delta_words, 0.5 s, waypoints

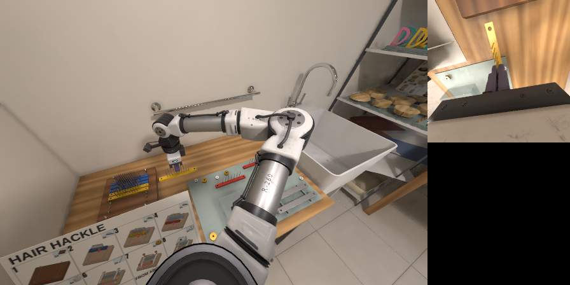R -159 494 391, 0 100 0, -36 0 93, 2. Base. Camera 1418, 0 66 75, 100 0 0

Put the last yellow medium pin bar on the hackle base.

R left 188 down 3 near 57 cw 1 close 2 B500500500
